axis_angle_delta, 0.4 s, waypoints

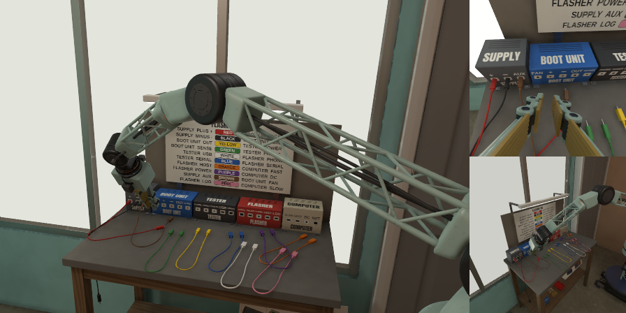R 935 -682 95, -6 -58 -81, -98 19 -6, 21. Camera 386 554 694, 16 -94 -28, -98 -18 4

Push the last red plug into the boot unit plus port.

position: -4.1 3.7 -0.6; rotation: 0.15 0.41 -0.90 8.4
